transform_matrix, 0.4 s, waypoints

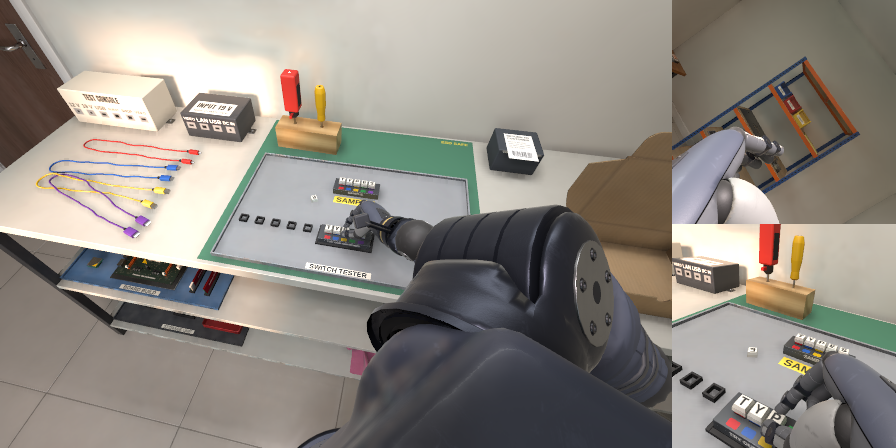R 363 -448 890, 52 20 -83, 58 -80 17, 1, tips 23 37 123, 16 61 127, 6 45 63, -10 43 56, -22 41 51. L 578 298 1396, 96 -24 13, -24 -97 -3, 96, tips 15 12 123, 21 -106 124, 4 -106 125, -13 -107 122, -28 -104 102. Base. Head -52 50. Camera 95 -59 1479, 39 -50 -77, -79 -61 0
right matrix: 0.629 0.580 0.518 0.363 0.569 -0.797 0.201 -0.448 0.529 0.168 -0.832 0.890; gripper: 0.001; thumb: 0.023 0.037 0.123; index: 0.016 0.061 0.127; middle: 0.006 0.045 0.063; ring: -0.010 0.043 0.056; little: -0.022 0.041 0.051
left matrix: -0.133 -0.240 0.962 0.578 0.005 -0.970 -0.241 0.298 0.991 -0.028 0.130 1.396; gripper: 0.096; thumb: 0.015 0.012 0.123; index: 0.021 -0.106 0.124; middle: 0.004 -0.106 0.125; ring: -0.013 -0.107 0.122; little: -0.028 -0.104 0.102
base: 0.000 0.000 0.000
head: -0.909 0.879

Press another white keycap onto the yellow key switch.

right matrix: 0.639 0.581 0.504 0.365 0.564 -0.800 0.207 -0.449 0.524 0.152 -0.838 0.898; gripper: 0.010; thumb: 0.020 0.029 0.124; index: 0.015 0.067 0.126; middle: 0.006 0.045 0.064; ring: -0.010 0.042 0.057; little: -0.022 0.041 0.053
left matrix: -0.131 -0.240 0.962 0.580 0.003 -0.970 -0.241 0.297 0.991 -0.028 0.128 1.396
